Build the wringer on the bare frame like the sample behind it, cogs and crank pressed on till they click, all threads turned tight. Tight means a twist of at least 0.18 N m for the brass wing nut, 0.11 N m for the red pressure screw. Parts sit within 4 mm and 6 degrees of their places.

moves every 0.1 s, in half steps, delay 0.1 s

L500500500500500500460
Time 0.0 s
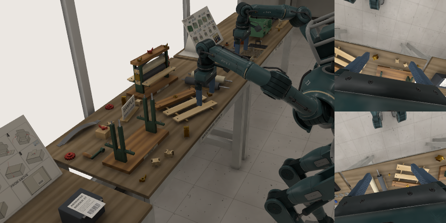C531 R586673660500600500448501414110e659633673 L531680563501600500449500414110e587643515

R503500505501502506500 L500500502501504504460
R510502512503506515500 L499500506502512511460
R519502526509510528500 L498498512502524521460
R527500538512514539500e596484552 L494498519504534529460
R537500550514520550500e611504576 L493498523505544538466
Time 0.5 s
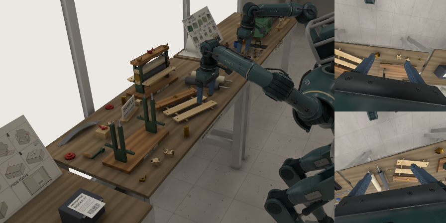C531 R590673666481598507443495418110e673629680 L531680566487599503435493424073e589644511

R541500557516522560500e622532592 L494498529505554546500
R556502565515524556500e613556595 L499496536504566540500
R575502574510530539500e599570583 L504496542498576522500
R585506585504534521500e584574568 L505500544491582506500
R594510589494534507500e577570550 L508502542486582497500
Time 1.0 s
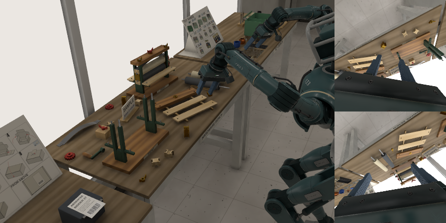C531 R607673684446580527430475433110e702644703 L531679576469593521406474478048e589649504

R599510587487532502500e575576542 L510502541484582501500
R601508588485532503500e576586536 L508500540487580514500
R586510577485528505500e562582527 L505498536492570521500
R566508556487520505500 L502498529495558524500
R541506537491514502500 L501500523498544520500
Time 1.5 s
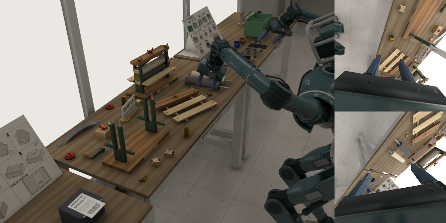C531 R631674706449580531417463458110e721666712 L532679586475592529418464545048e585650508

R521502519496508499500 L501500516499530516500
R509500508 L498500510500518510500
R504500503 L499500504499508504500
R502500500500500500500 L500500502500504502500
R500500500
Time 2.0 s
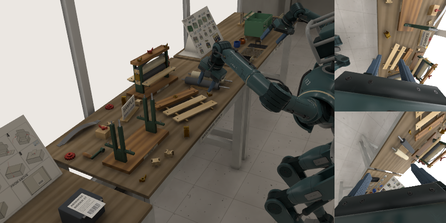C531 R634675708450581531416462461110e723668712 L532679589473590533430458558048e585651508

hold
hold
hold
B503499504
B511498515
B522497529
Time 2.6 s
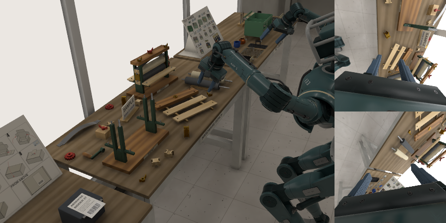C531 R630674709449580530417462460110e719668714 L531679587472590533429457556048e585651507

B533496543
L498502500 B542495555
B548494564
B552494569
B555494572
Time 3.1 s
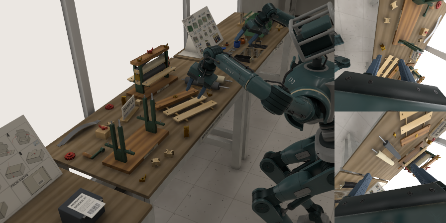C531 R586675709444581519427462443110e672668733 L515679569465590526419457540048e585651502

B554494571
B550494566
B546495561
B539496552
B529496539
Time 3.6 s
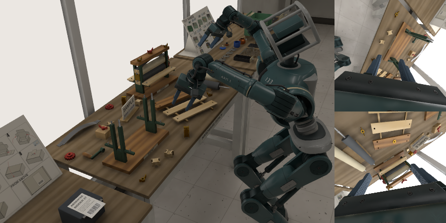C531 R537675697441581505443463427110e614668742 L502679544460590517412458519048e586651496

B518497525
B507499511
hold
hold
hold
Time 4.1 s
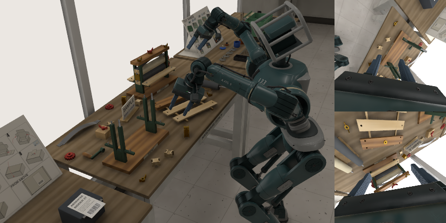C531 R529675694441581502447462424110e604668742 L501679539459590515411457515048e587651495

hold
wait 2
R500498500 L500498500
R500488500e500488500 L500488500e500488500
R500474500e500474500 L500474500e500474500
R500462500e500462500 L500462500e500462500
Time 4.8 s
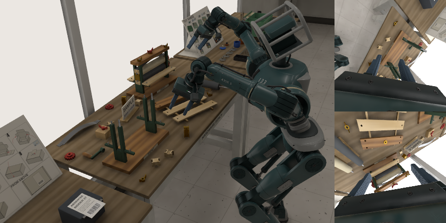C531 R528673694441581502447462424110e604665742 L501677539460590515411457515048e587648496

R500452500e498456498 L500452500e500456502
R500448500e498452498 L500448500e499454504
R500456500e500458500 L502456500e500460502
R500462500e500462500 L500462500e500462500
R500466500e500464502 L500466500e500462500
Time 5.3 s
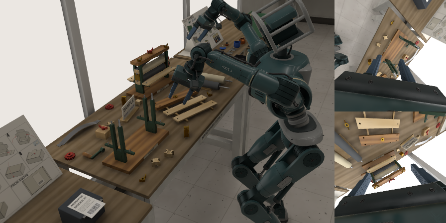C531 R528660694441580502447462424110e603653741 L501664539459590515411457515048e587637496

R500464500e500462502 L500464500e500460500
R500460500e500460500 L500460500e500460500
R500460500e500460500 L500460500e500460500
R500462500e500462500 L500462500e500462500
R500462500e500462500 L500464500e500462500
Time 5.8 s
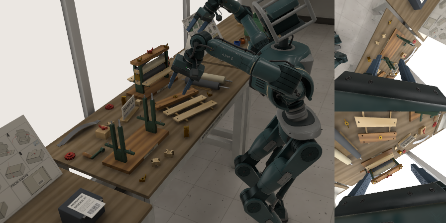C531 R528650694441581502447462424110e603645741 L501655539459590515411457515048e587628496

R500462500e500462500 L500462500e500462500
R500466500e502464502 L500466500e500464498
R500478500e504470503 L500476500e499470496
R500492500 Le501486496
hold
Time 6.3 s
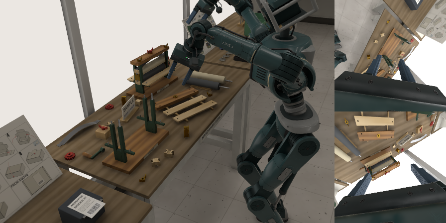C531 R529641694441581502447462424110e604634742 L501646539460590515411457515048e587618495

hold
R500498500
hold
L502502498
L517514487499500496500
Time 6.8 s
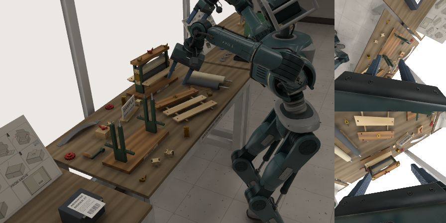C531 R528641694441581502447462424110e604635742 L501646539460590515411457515048e587618495

L534528472495500493500
L553542458492500488500
L568554446491500484500
L575562442489500482500
L576562440489500483500
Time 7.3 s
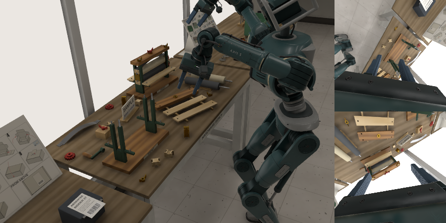C531 R528641694441581502447462424110e604635742 L514656529469594510407467517048e596627487

L573558441489500483500
L568552448491500484500
L551540461493500486500
L534526474496500491500
L519516486497500495500
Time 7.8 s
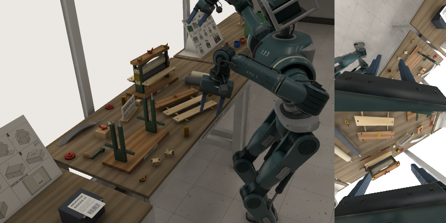C531 R529641694441581502447462424110e604635742 L531670515481598502404481519048e605642480

L508506491
L503502496
hold
hold
hold
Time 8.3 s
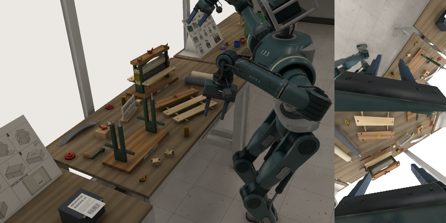C531 R528641694441581502447462424110e604634742 L533671514482598501403483519048e605643479

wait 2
L500500498
L501502496500498500500
L503502495502496500500
L504502493502494500500
L504504491504494501500e509508498
L504506491504494501500e513508497
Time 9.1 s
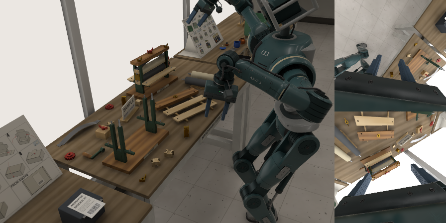C531 R528641694441581502447462424110e604634742 L534672512482598501403482516048e607645479

L504506493504494501500e513508497
L504508493504494501500e511514496
L504508493506492501500e511518496
L503510495508492502500e511520496
L503512496508494502500e509516498
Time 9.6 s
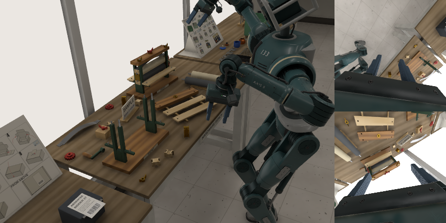C531 R528641694441581502447462424110e604635742 L535674510481598505402480509048e609649478

L500512500508494502500e507518497
L497512504508494502500e500522498
L497514505508494502500e499526496
L496514509508496502500
L493514515508498502500
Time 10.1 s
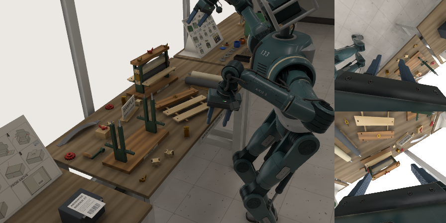C531 R528641694441581502447462424110e604634742 L535678510479597512402478501048e610656477

Re502500500 L492516521508498502500e490524500
Re500500500 L489512524508500502500e482528500
L486508528508502502500e478524500
L486508530508502502500e475516503
L485506534506504501500e473514503
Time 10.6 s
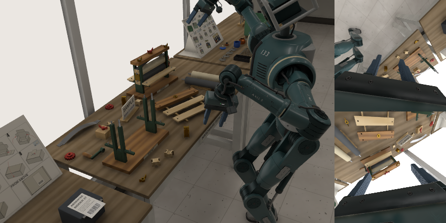C531 R528641694441581502447462424110e604634742 L532681516477596518403477499048e606661478

L483502535504506501500e469508504
L482500537504506503500e466506507
L484498540502506502500e468500506
L484498540500506502500e466496507
L484494540497506504500e466490507
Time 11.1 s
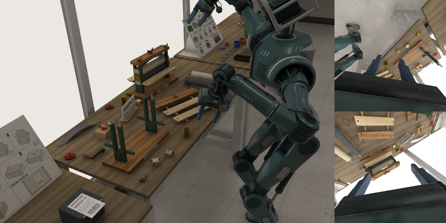C531 R528641694441581502447462424110e604634742 L528682527477595523403476503048e596663480

L486492538497506504500e470488508
L487490534495506503500e470486508
L489490533493506503500e470482508
Re500500498 L490488531491506502500e474476509
L490488527491506504500e478474510
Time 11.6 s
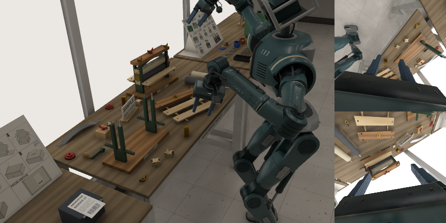C531 R528641694441581502447462424110e604634742 L524679537476595520404474510048e588658482

L491488523491504504500e480472510
L492488519491502504500e482470511
L495488515491502504500e483472511
L496488511491502502500e488474508
L496488509491502502500e490470508
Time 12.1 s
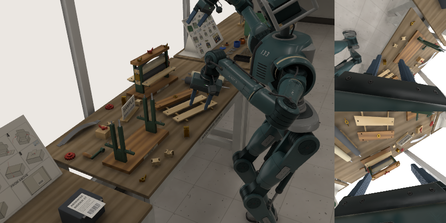C531 R528641694441581502447462424110e604634742 L522676542473596512406471516048e583650485

L496488507491500504500e494470507
L497490505491500504500e494476507
L497492504491500502500e495482505
L498492502493500503500e497482505
L498492500493500503500e499482504
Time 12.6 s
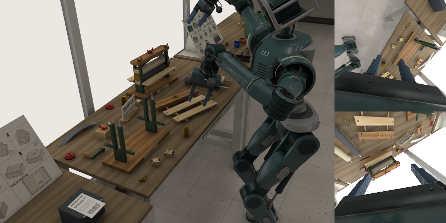C531 R528641694441581502447462424110e604634742 L521673544471595504406470519048e582644486

L498494500e499486504
L498496500496498501500e500490502
Le500492502
hold
hold
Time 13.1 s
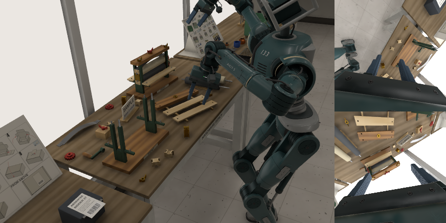C531 R528641694441581502447462424110e604634742 L520672544469595500407470519048e581641487

hold
L495512503497510504500
L488528508494520507500
L479546512494532511500
L470560516491542516500
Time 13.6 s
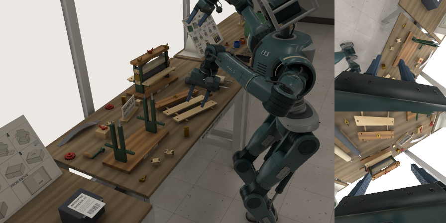C531 R528641694441581502447462424110e604634742 L518678545465594502412466533048e581644486

L463578521485554522500
L458590526483564525500
L453600529480570531500
L451602531475570534500e494530499
L451604529470568535500
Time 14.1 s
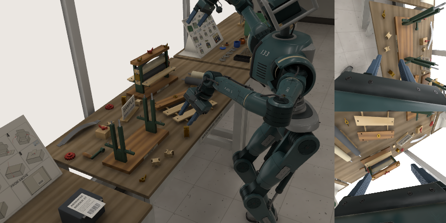C531 R528641694441581502447462424110e604634742 L506703552447584513457460581048e581653486

L451604529468566538500
L453600529465562540500
L456594528465556540500
L462582525469548534500
L469568520474538529500
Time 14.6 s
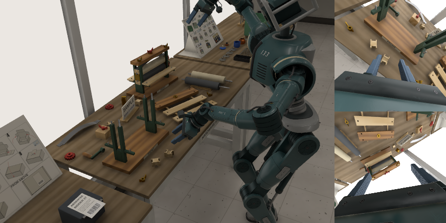C531 R528641694441581502447462424110e604634742 L494729559430568523518485597048e573664490

L479548514481526521500
L486532509487518514500
L491516504492510509500
L496508501
hold
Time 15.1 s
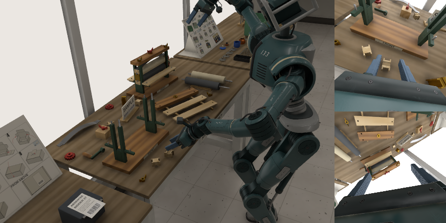C531 R528641694441581502447462424110e604634742 L491737562426562527534499594048e570669492

L500500500500500500500
L500500500
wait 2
L499518494
L498536489500498500500
L500542490
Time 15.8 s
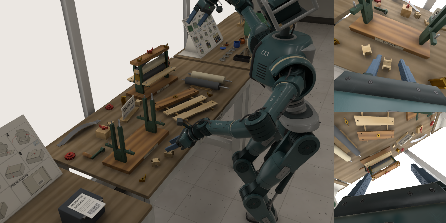C531 R529641694441581502447462424110e604634742 L490742561426562527534499594048e570672493

L501536496
L500526500
L500516500500500500460
L500508500500500500460
L500502500500500500460
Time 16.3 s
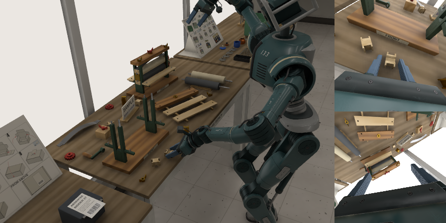C531 R528641694441581502447462424110e604634742 L490748560426562527533499594037e570675494

L500498500500498500463
hold
hold
L500498500
L500484500
L500468500
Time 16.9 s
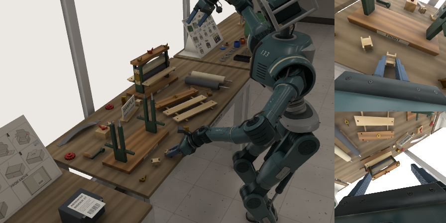C531 R528641694441581502447462424110e604634742 L490747560426562526533499595025e570675494

L500464500
L500468500
L500482500
L500494500
hold
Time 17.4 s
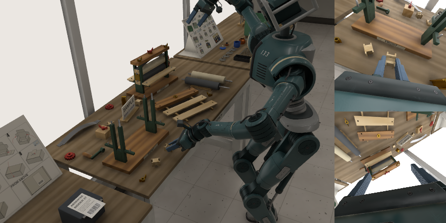C531 R528641694441581502447462424110e604634742 L490740560426562526533499595025e571671492

hold
L497476505500502500500
L496448509
L493422515500502500500
L492404519500502500500
Re500498500 L489390522500502500500e494436501
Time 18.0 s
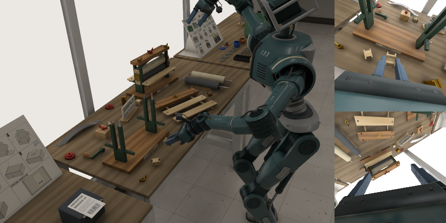C531 R528641694441581502447462424110e604634742 L489727563426562527534499594025e570662492

L489386522500504500500e495432505
L489386524
L489390526500504500500
L482394539500506500500
L472410556500506500500
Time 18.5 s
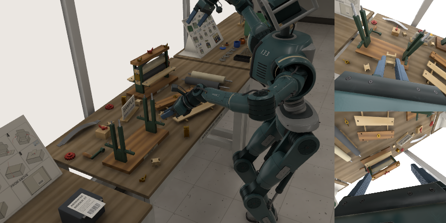C531 R528641694441581502447462424110e604634742 L486696570427562530537499593025e568646495

L461442580500510500500
L454474595500512500500
L451494600500512500500
L454498597500512502500
L464500576500510502500
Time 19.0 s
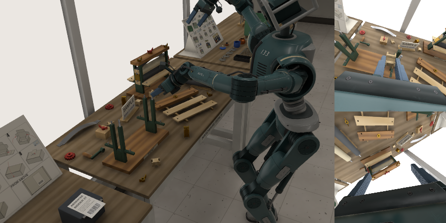C531 R528641694441581502447462424110e604634742 L474685593431562537547499589025e552640514

L476500550502506502500
L484500527502504500500e486496528
L491502513
hold
hold
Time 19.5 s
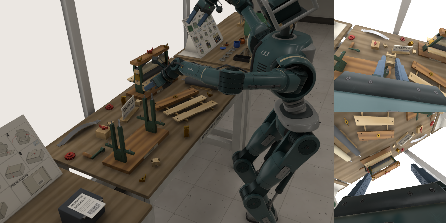C531 R528641694441581502447462424110e604634742 L469685604432562540551499586025e548640521

hold
hold
L500520500
L500540500498500498500
L500544500
L500538500
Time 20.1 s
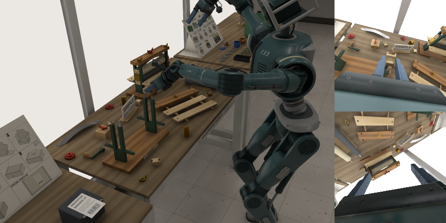C531 R528641694441581502447462424110e604634742 L469691604433563540551499586025e547643521

L502528500
L500514500
hold
hold
hold
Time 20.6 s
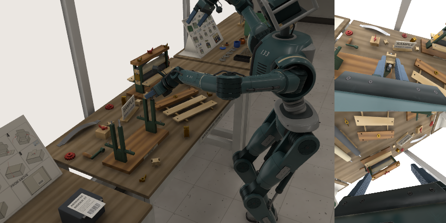C531 R528641694441581502447462424110e604634742 L469696603433563540550499586025e547645521

hold
hold
L500504500
L500508500
L500510500
L500508500
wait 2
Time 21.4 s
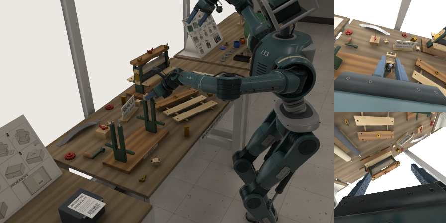C531 R528641694441581502447462424110e604634742 L469698603433563540551499586025e547646521

hold
hold
hold
L502498500
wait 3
L502518500
L504536501
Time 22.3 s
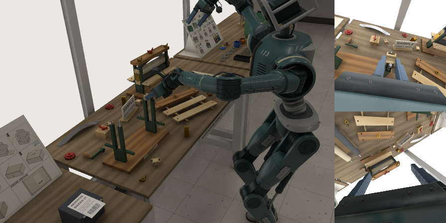C531 R529641694441581502447462424110e604634742 L469699604433562540550499586025e546647521

L502550500
L502556500
L502560500
L502560500
L502558500
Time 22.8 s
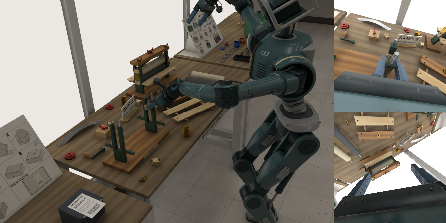C531 R528641694441581502447462424110e604634742 L469714604433562540550499586025e545656522

L502558500
L502552500
L502542502
L502530502
L502522502
